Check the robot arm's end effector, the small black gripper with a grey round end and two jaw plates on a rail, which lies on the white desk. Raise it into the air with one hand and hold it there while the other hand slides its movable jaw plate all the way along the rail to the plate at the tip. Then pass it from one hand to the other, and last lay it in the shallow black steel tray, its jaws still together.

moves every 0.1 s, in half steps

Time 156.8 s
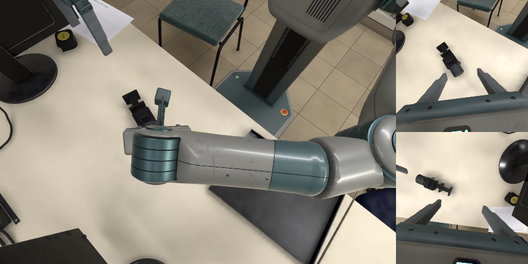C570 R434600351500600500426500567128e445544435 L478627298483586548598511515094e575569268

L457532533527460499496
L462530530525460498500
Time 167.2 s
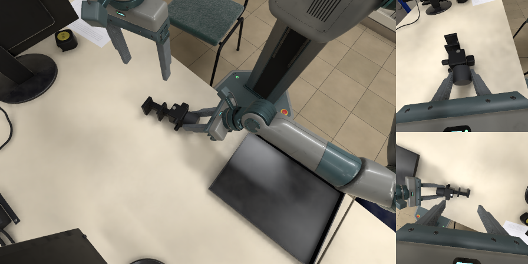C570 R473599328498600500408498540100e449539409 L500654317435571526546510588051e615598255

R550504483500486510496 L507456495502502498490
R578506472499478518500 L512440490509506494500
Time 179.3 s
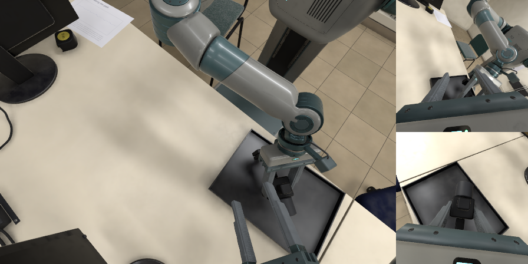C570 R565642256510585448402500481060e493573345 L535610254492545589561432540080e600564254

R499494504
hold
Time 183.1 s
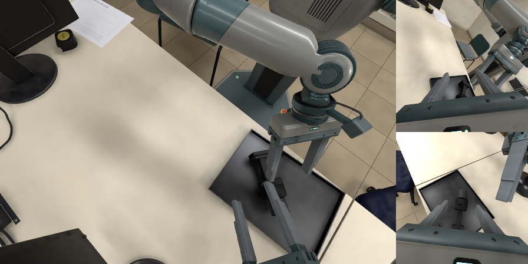C570 R563618265511585448402501481086e486558349 L536610254492545589561432540080e600564254

hold
hold
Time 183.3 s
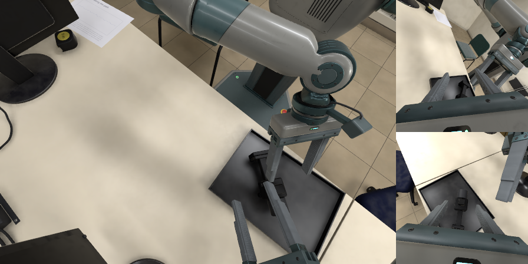C570 R563618265511585448402501481086e486558349 L536610254492545589561432540080e600564254

hold
hold
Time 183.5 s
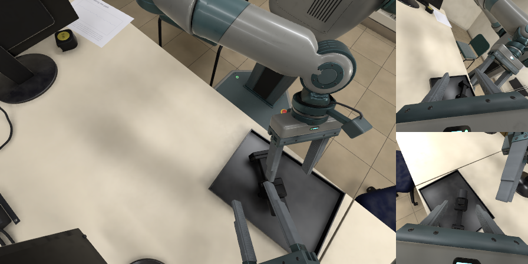C570 R563618265511585448402501481086e486558349 L536610254492545589561432540080e600564254

hold
hold
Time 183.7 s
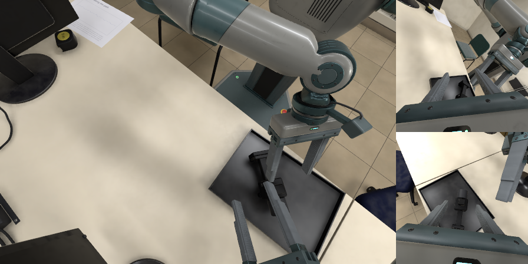C570 R563618265511585448402501481086e486558349 L536610254492545589561432540080e600564254

done
